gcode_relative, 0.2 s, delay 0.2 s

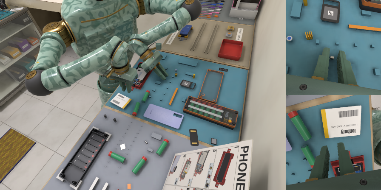R 481 -114 72, -1 1 -100, -88 -48 0, 17. L 488 97 23, 71 25 -67, 34 -94 2, 15. Base. Camera 941 -293 610, -56 31 -77, 57 81 -9

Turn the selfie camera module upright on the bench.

T2 G91 G1 X0.6 Y0.5 Z-3.7
